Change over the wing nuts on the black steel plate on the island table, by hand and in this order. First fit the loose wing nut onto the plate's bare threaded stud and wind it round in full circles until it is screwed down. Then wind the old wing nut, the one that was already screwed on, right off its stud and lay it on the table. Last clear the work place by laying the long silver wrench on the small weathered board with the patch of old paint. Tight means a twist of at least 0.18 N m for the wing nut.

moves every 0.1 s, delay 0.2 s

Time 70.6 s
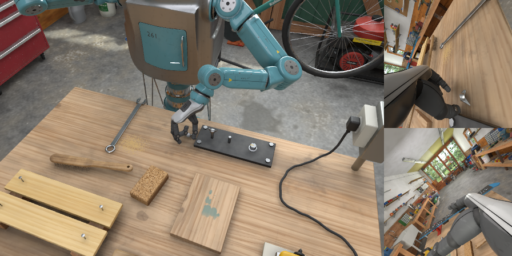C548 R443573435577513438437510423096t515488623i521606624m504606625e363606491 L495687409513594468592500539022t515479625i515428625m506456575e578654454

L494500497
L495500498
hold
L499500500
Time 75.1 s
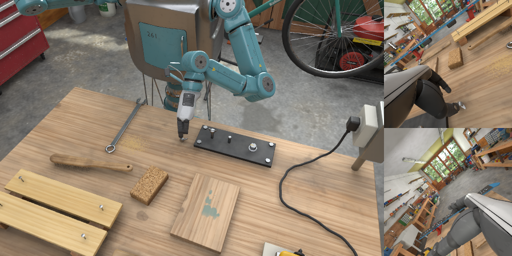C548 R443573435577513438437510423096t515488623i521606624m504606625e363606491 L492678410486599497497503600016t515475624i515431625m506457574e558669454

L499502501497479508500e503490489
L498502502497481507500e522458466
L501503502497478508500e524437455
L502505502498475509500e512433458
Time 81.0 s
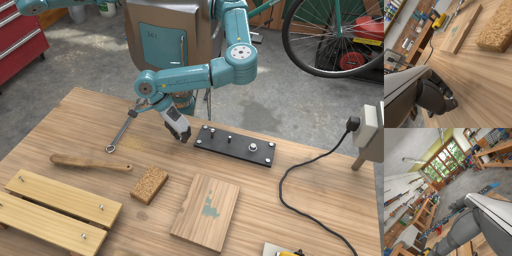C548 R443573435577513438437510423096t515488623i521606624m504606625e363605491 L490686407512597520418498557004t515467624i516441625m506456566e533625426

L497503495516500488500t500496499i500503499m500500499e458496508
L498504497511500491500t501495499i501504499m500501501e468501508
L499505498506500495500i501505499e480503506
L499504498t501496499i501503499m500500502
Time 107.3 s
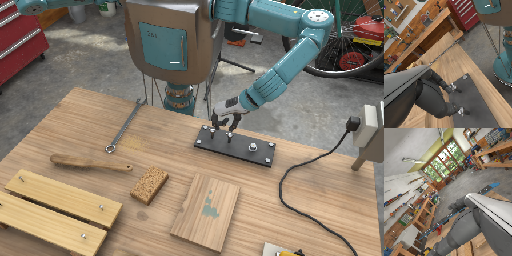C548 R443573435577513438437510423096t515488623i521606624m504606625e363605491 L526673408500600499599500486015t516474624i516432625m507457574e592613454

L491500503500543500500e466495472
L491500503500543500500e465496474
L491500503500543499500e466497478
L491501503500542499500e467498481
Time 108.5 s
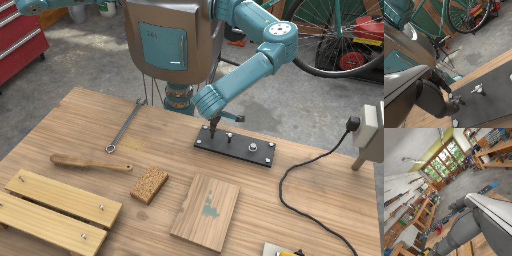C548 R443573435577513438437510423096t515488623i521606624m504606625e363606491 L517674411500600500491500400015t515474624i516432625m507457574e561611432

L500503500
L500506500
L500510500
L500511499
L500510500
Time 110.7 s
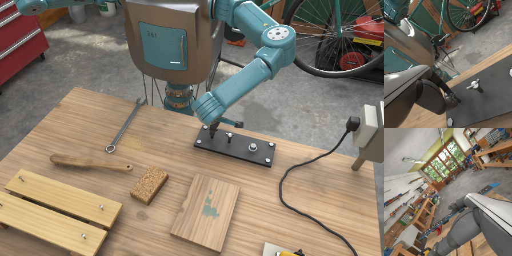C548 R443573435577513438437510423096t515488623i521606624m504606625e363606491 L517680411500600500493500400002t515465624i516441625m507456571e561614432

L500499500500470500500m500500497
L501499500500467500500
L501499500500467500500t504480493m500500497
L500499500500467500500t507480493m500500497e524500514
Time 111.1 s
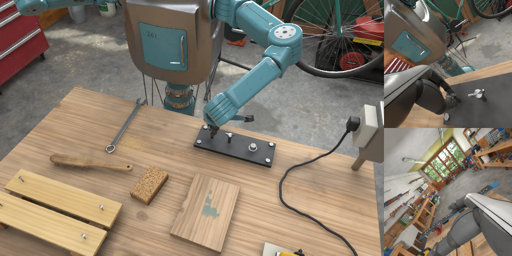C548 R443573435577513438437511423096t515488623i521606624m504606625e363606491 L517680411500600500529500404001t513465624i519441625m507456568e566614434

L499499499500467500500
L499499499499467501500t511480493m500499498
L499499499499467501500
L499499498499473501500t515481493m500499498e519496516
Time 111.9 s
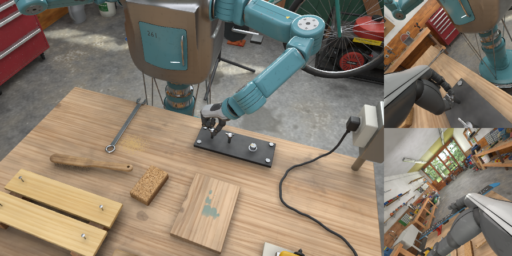C548 R443573435577513438437510423096t515488623i521606624m504606625e363605491 L517680412500600501590500457000t506463623i520443625m507455563e584614446

hold
Lt512479491i501518492
L500500502t503489497i501510497
L499499504t495500500i501500500
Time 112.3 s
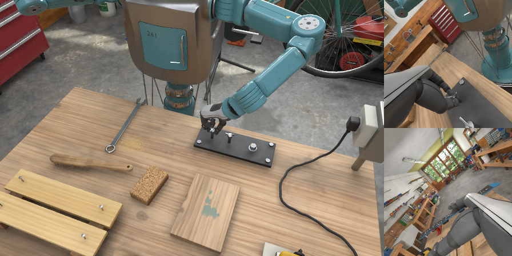C548 R443573434577513438437510423096t515488623i521606624m504606625e363605491 L517679411500600500591500458002t519466625i517442625m507455562e585614447

L498499505t494501500i501499500
L497499505t496500499i501498500
L497498505t498499499
L497498506t499499499i500497500
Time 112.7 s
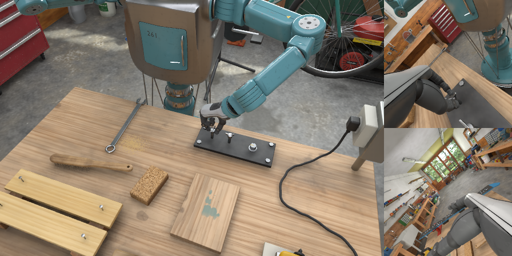C548 R443573435577513438437510423096t515488623i521606624m504606625e363605491 L517679411500600500591500458006t517469625i517441625m507455562e585614447

L497498508t500503499i499493500m500501504
L496499510i498494500m500501506
L495499509m500500507
L494500508t501497499m499500506
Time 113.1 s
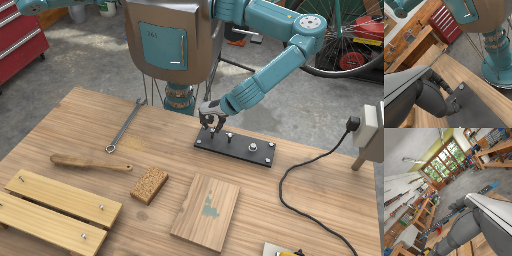C548 R443573435577513438437510423096t515488623i521606624m504606625e363605491 L515678414500600500591500458016t514476625i517435625m507456565e586614448

L492500506i499499500m499500505
L490499504t501493498m500501504
L489499500t500492498m500500502
L490499497t499491498m500500501
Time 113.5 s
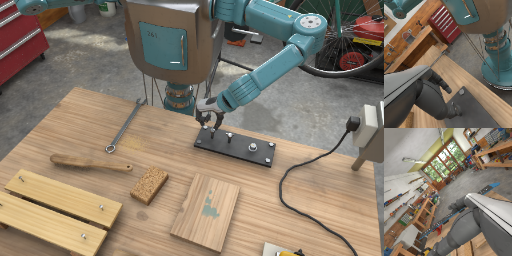C548 R443573435577513438437510423096t515488623i521606624m504606625e363605491 L513678417500600500591499458021t516480625i516432626m506456572e586614448

L492500494
L493500492t496495500
L496500490m500500501
L499500490t495501501
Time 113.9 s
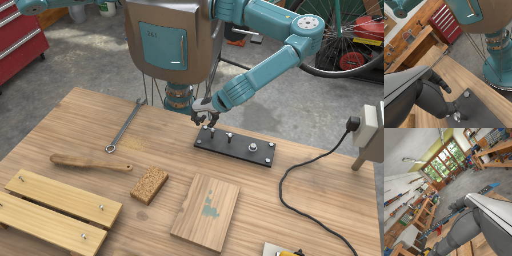C548 R443573435577513438437510423096t515488623i521606624m504606625e363605491 L509678416500600500591500458012t519471623i515432626m506457574e584614446

L502500490t495503501
L505500491t495505501
L507501493t496506501
L509501495t497507501
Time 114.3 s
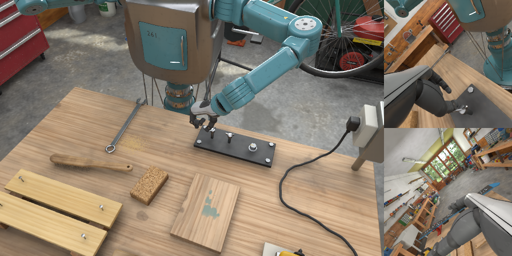C548 R443573435577513438437510423096t515488623i521606624m504606625e363605491 L509678412500600500591500458009t515468623i515432626m506457574e581614444

L510500498t499508501
L510500501t500508501
L509500504t502507501
L508500506t503506501
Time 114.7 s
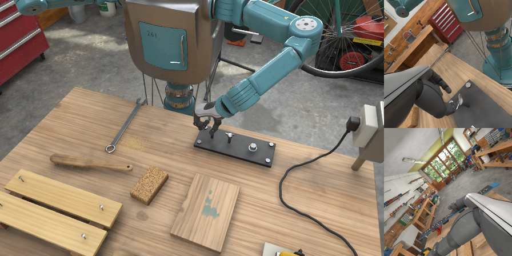C548 R443573435577513438437510423096t515488623i521606624m504606625e363605491 L512677410500600500591500458012t511471624i515432626m506457574e582614445

L506500508t504504501
L503500510t505501501
L500500510t506499501
L497499509t506496500
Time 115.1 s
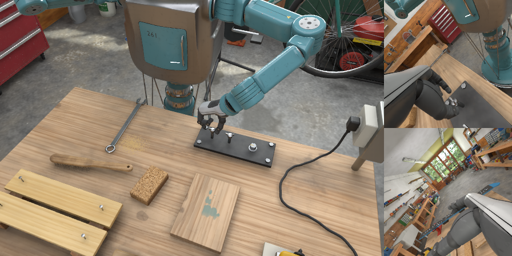C548 R443573435577513438437510423096t515488623i521606624m504606625e363605491 L515677412500600499591500458020t511479625i515432626m506457574e585614447

L497497507t504494500
L499493502t503492499
L501489497t501491499
L502487493t499491498
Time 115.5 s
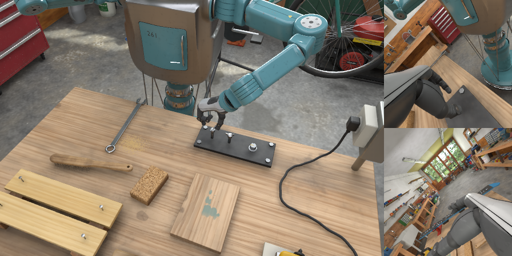C548 R443573435577513438437510423096t515488623i521606624m504606625e363605491 L515677416500600500591499458021t517480626i515432626m506457574e587614449

L503490492t498492498e498494498
L503495490t498498499
L503499491t498502500
L503500494
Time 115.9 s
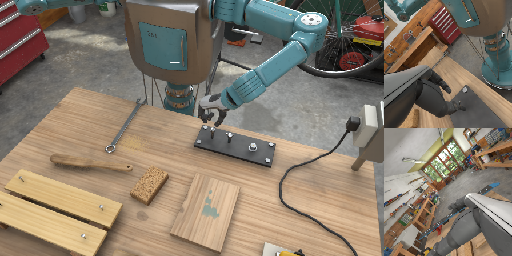C548 R443573435577513438437510423096t515488623i521606624m504606625e363606491 L516673414500600500591500458012t517472624i515432626m506457574e586613449

L502500497
hold
L500501499
hold
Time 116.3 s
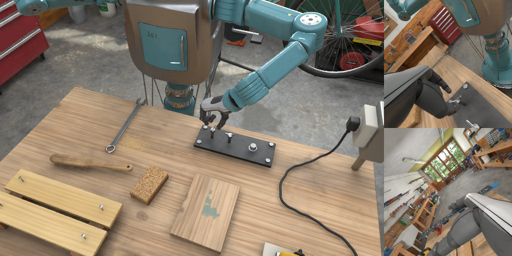C548 R443573435577513438437510423096t515488623i521606624m504606625e363606491 L517672411500600500591500458014t516473624i515432626m506457574e585612448

hold
L500500500500497500500
L500501500500494500500
L500503500500491500500
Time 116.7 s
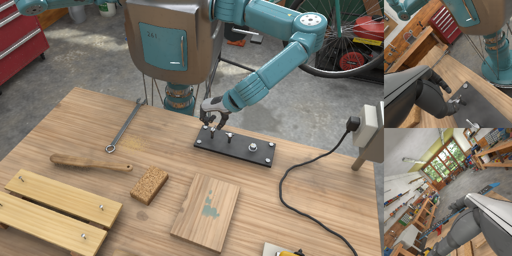C548 R443573435577513438437510423096t515488623i521606624m504606625e363606491 L517673411500600500591500458014t516473624i515432626m506457574e585613448

L500506500500490500500
L500510500500493500500
L500511500500497500500
L500509500
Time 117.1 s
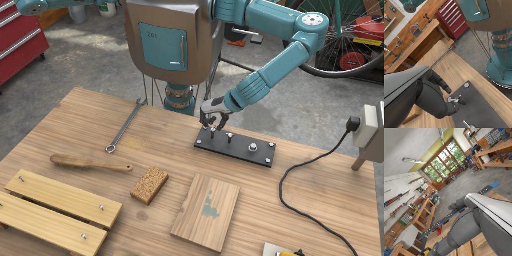C548 R443573435577513438437510423096t515488623i521606624m504606625e363606491 L517674411501600500595499470014t516473624i515432626m506457574e587613449

L500506500
L500503500
hold
hold
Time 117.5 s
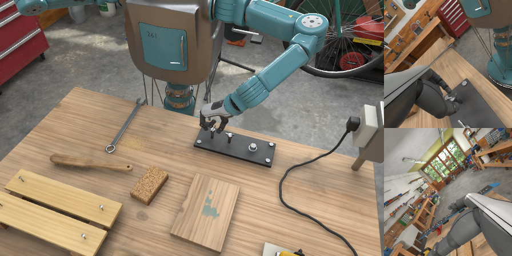C548 R443573435577513438437510423096t515488623i521606624m504606625e363606491 L517678411500600500596499471014t516473624i515432626m506457574e588614450

Lt500496501i500505500
hold
Lt500496500i500506500
Lt499494500i500506500
Li500506500
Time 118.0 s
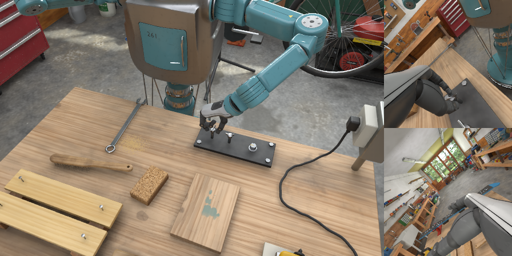C548 R443573435577513438437510423096t515488623i521606624m504606625e363606491 L517678411500600500596499471009t516470625i515436626m506457574e587614450

Lt500495500i501506500
Lt501497499i501504499
Lt501491497i502509497m500500498
L500501500t501486495i502514495m500500497
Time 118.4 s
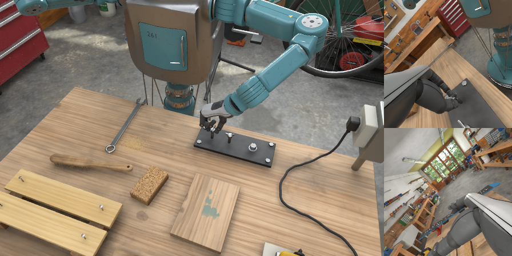C548 R443573435577513438437510423096t515488623i521606624m504606625e363606491 L517678411500600500596500471003t515467625i516441626m506457574e587614450

Lt501485494i502515494m500500497
L500500500500495500500t501484495i502516494m500500497
L500500500500485500500m500500497
L501500500500473500500i503515495m500500497
L501500500500462500500m500500497
L501500500500457500500
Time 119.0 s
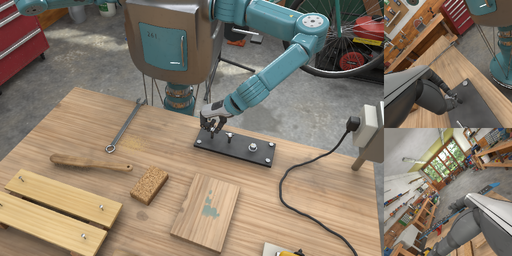C548 R443573435577513438437510423096t515488623i521606624m504606625e363606491 L517678411501600500598499480002t514466624i516442625m506456570e589615451

L501500500499458501500t504485495m500500497e514500519
L500500500499460501500
L500500500500461500500t505485495m500500497
L500500500501461500500
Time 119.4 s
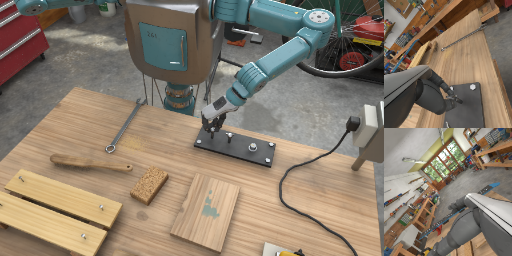C548 R443573435577513438437510423096t515488623i521606624m504606625e363606491 L517678411501600500595499530002t513466624i517442626m506456567e596615460

L500500500500459500500
L500500501500455500500t506484495m500499498
L500500500500452500500
L500500500500451500500
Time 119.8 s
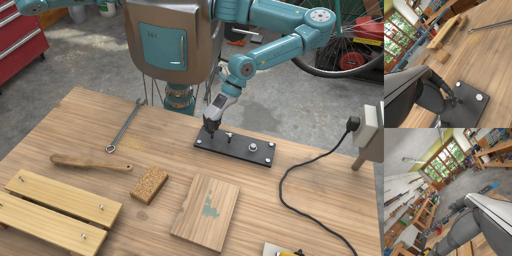C548 R443573435577513438437510423096t515488623i521606624m504606625e363606491 L517678411501600500558499581002t513466624i517442626m506456564e596616461

L499500500499451500500t507484495
L499500500500451499500
L499499500500457499500e461494467
L499499500500466499500
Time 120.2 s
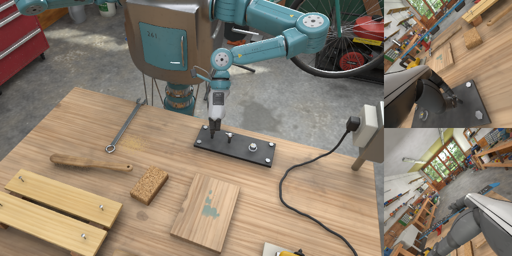C548 R443573435577513438437510423096t515488623i521606624m504606625e363606491 L518678411499600500501500600002t513466624i517442626m506455562e587614449

L499499500500478499500
L499498499500490499500
L499496499
L499494499t507484495i501514494
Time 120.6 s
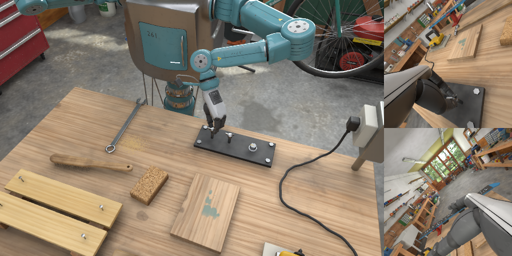C548 R443573435577513438437510423096t515488623i521606624m504606625e363606491 L518677411499600499446500584003t514466624i517442626m506455562e575613439

L499495500
hold
Lt500484495i502514495
hold
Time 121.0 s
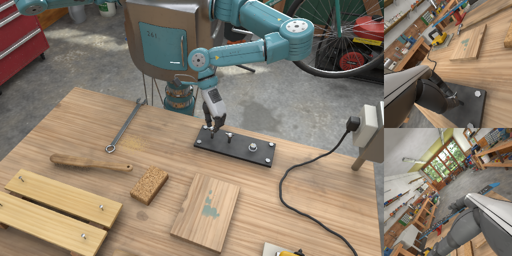C548 R443573435577513438437510423096t515488623i521606624m504606625e363606491 L517676411500600499444501583003t520466625i516442625m506455562e574613439

hold
L499498495
L496497488500502500500t498485495
L492498477500509500500e498495499
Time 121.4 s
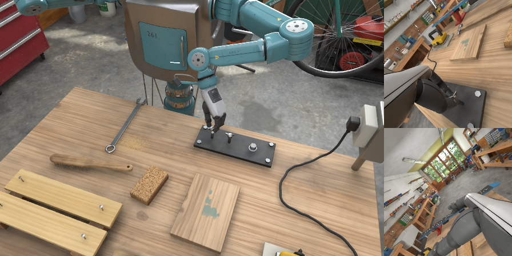C548 R443573435577513438437510423096t515488623i521606624m504606625e363606491 L517675411500600499444501583002t520466625i516441626m506455562e574613439

L488502468500517500500e498496499
L487508463500526500500e504501502
L487515464500531500500e505506503
L490521470500531500500e507508504
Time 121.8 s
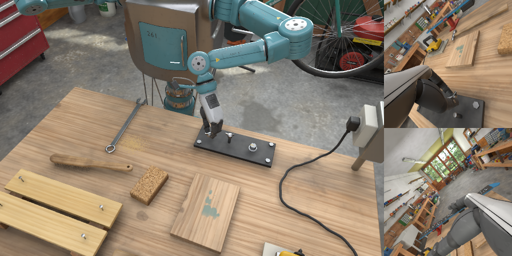C548 R443573435577513438437510423096t515488623i521606624m504606625e363606491 L515675404500600500451500587002t518465625i516441626m506455562e573611438

L493525478499526501500e505509503
L496524486499517501500
L498519493500509501500
L499513498t499486495i503516494
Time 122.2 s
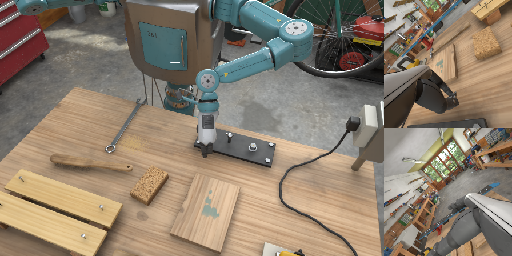C548 R443573435577513438437510423096t515488623i521606624m504606625e363606491 L510682390501600500491500600002t518465625i516441626m506455562e575614439

L500507500499501500500
hold
L500501500500500500500t499489497i502512496
Lt500496499i500504499
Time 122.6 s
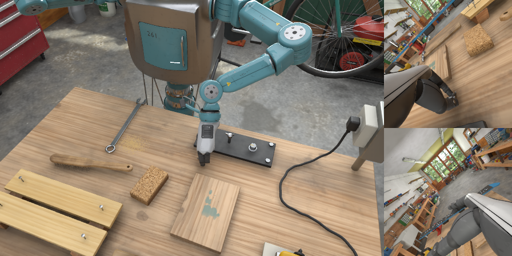C548 R443573435577513438437510423096t515488623i521606624m504606625e363606491 L509689388500600500503500600002t517466625i516441626m506455562e574616439

Lt501500500i500499500
Lt501501500i500498500
Lt501501500i500498500
Lt501502500i500497500
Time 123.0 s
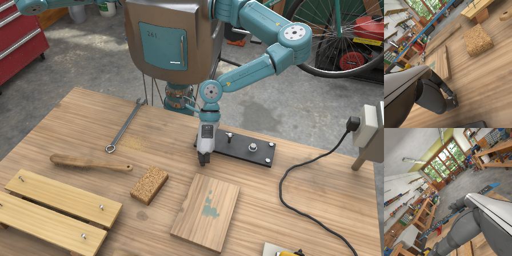C548 R443573435577513438437510423096t515488623i521606624m504606625e363606491 L509689388500600500503500600004t517467625i516441626m506455562e574616439

Lt500505500i499494500m500500502
Lt499508500i499491500
Lt498509499i499491499m500500505
Lt498507499i499493499m500501508
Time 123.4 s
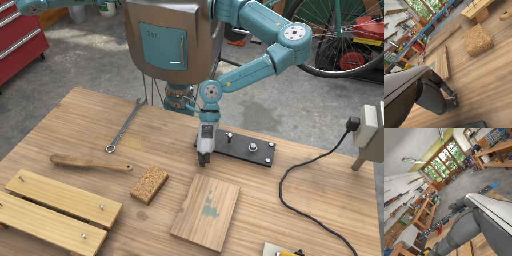C548 R443573435577513438437510423096t515488623i521606624m504606625e363606491 L509689388500600500503500600008t517469625i516438626m506455563e574616439

hold
L500499500t499500500i500500501m500501506
L500497500t499497501i500502501
L500494500t500497501i501503501
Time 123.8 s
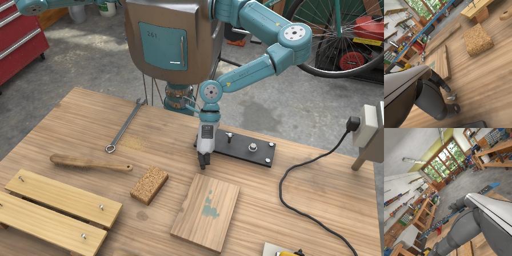C548 R443573435577513438437510423096t515488623i521606624m504606625e363606491 L509689388500600500503500600020t515477624i515428625m506456571e574616439

L500490501t501496499i501504499
L499482502498500501500t501490498i501510498m500499498
L496474502497500501500t500499500i500501500m500500501
L494469504494500501500t499503501
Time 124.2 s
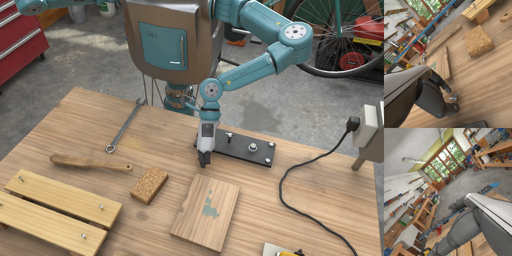C548 R443573435577513438437510423096t515488623i521606624m504606625e363606491 L509687388500600500503500600015t515474624i516431625m507457574e575616439

L491469507491500502500
L491476507491500502500
L494484505494500502500t500501500
L497492502497500501500e499495500
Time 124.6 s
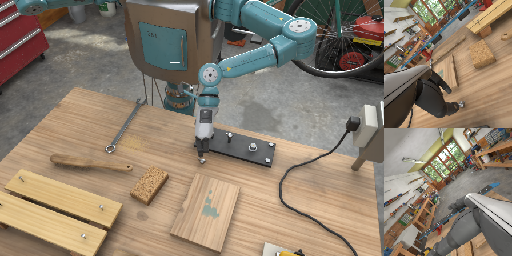C548 R443573435577513438437510423096t515488623i521606624m504606625e363606491 L507675389498600491503509600014t515474624i516432625m507457575e577613441

hold
hold
hold
Lt500501500i499498500
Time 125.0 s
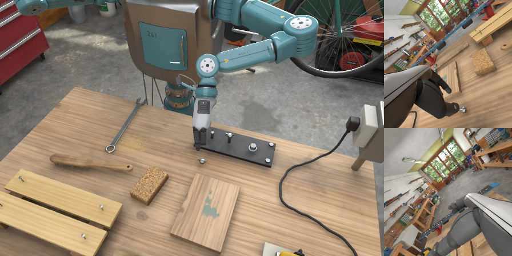C548 R443573435577513438437510423096t515488623i521606624m504606625e363606491 L505670390497599485502515599015t515474624i516432625m507457575e577611441

Lt500509502i499490502
Lt500520502i499476501
Lt500531499i499472499
Lt501525498i501475497
Lt501517497i501485497
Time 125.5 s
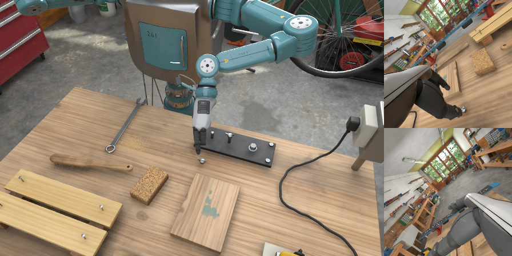C548 R443573435577513438437510423096t515488623i521606624m504606625e363606491 L505671390497599485502515599038t515489626i514415627m507457575e577611441

Lt500509498
hold
hold
L494500504499505500500t500490501i500505501
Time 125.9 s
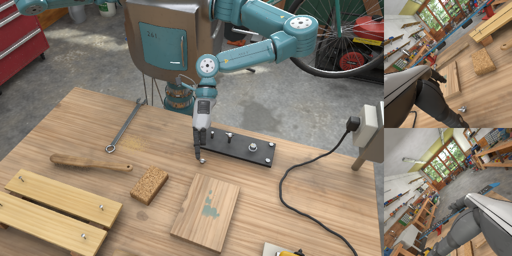C548 R443573435577513438437510423096t515488623i521606624m504606625e363606491 L505671390497599485502515599070t515511623i515395624m507457575e577611441

L487500508498510499500t500489501i500511501
L478500514496518499500t500487501i500512501
L470500519495525498500t500490496i500513494
L464500524494530498500t500489490i500513487
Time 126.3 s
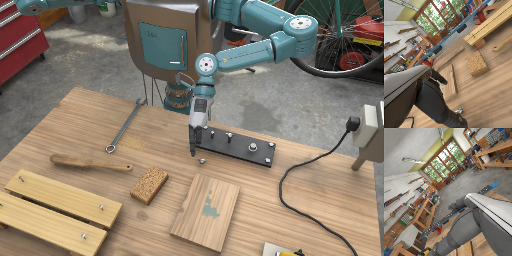C548 R443573435577513438437510423096t515488623i521606624m504606625e363606491 L503671392496599484509516598060t515504624i515401625m507457575e577611441

L461501525493532498500t501488483i501512483e495500496
L461501525494533498500t501491486i501510489e493498495
L461501525495533498500t501489491i501508495e488495493
L462503524498532498500t499498499i500500501m500500499e484493491
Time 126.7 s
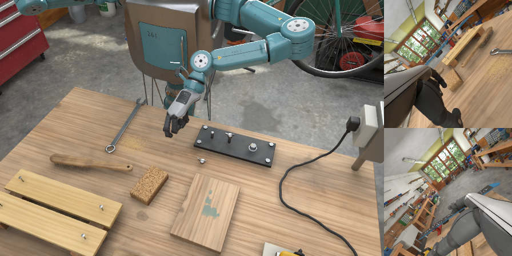C548 R443573435577513438437510423096t515488623i521606624m504606625e363606491 L486671402491597477553524581032t516487612i516422610m507457575e575612439

L463504522502532497500t499500500i500502500e480488490
L464507521507532495500t500497499i500502499e471479488
L465509520510530495500t500497498i500504498e456466487
Re501501499 L472508515510523496500t500498499i500502499e454460492
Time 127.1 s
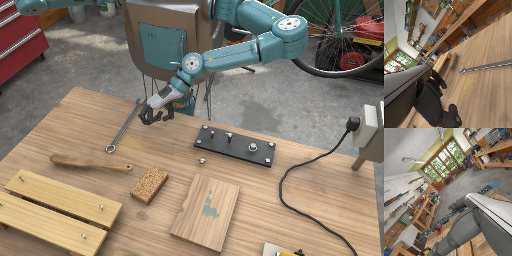C548 R443573435577513438437510423096t515488623i521606624m504606625e363606491 L470672412486597482585521548026t516482607i516426608m507457574e569609436

L480504508507516496500i500501500e460465497
L485503506505512497500t500497500i500504499m500500498e470481498
L485504507505512497500t501500500i500500501m500500501e481505495
L481506509507515496500t501499500
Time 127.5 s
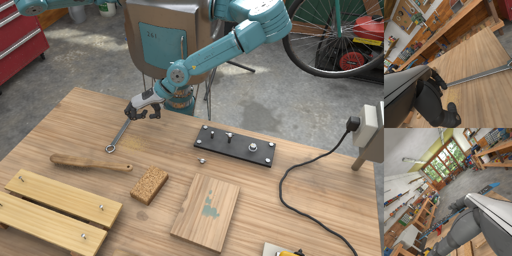C548 R443573435577513438437510423096t515488623i521606624m504606625e364606491 L459675418489599498597511521021t516479606i517429607m507457574e551595432

L473509514510522494500
L468511518512526494500i500499500
L469513518511525495500
L476516514509520496500
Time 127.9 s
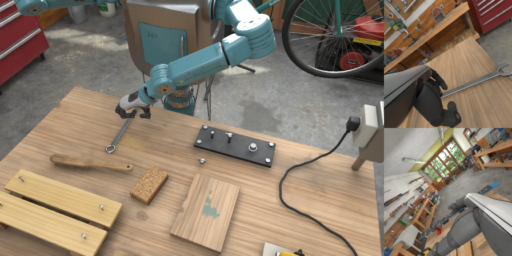C548 R443573435577514438437510423096t515488623i521606624m504606625e364606491 L450678423498599512600503496020t517478606i517429608m507457575e543604428

L486518509505512498500
L494517504502506499500e485512502
L498514501
L499509500
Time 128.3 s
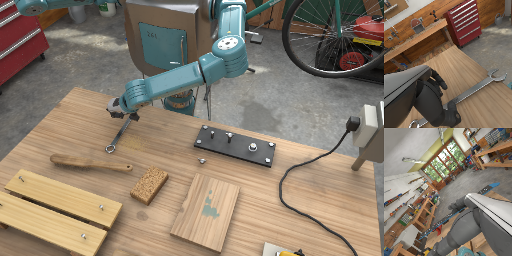C548 R443573435577513438437510423096t515488623i521606624m504606625e364606491 L441685429507597522596500471020t517477606i517429608m507457575e527619426

hold
hold
hold
L501504501
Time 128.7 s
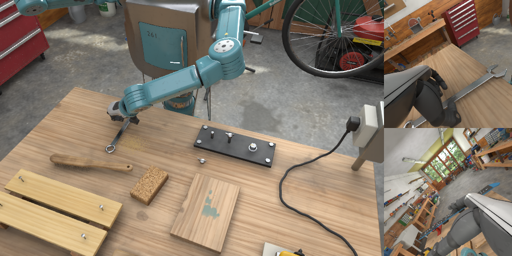C548 R443573435577513438437510423096t515488623i521606624m504606625e363606491 L441688429507597522596500470020t517477606i517429608m507457575e525621427

L501508501500499500500
L501512501
L500512501
L500511501
L500507501
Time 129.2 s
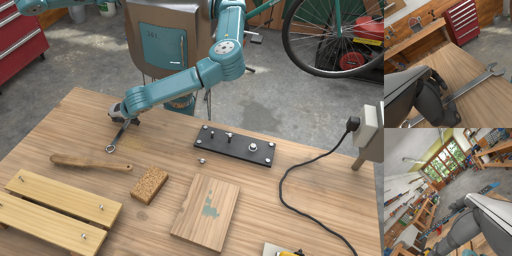C548 R443573435577513438437510423096t515488623i521606624m504606625e363606491 L441690429507597522596499471020t517477606i517429608m507457575e525623427

L500503500
L500502500
Lt500498500i500502500
Lt500495500i500505500
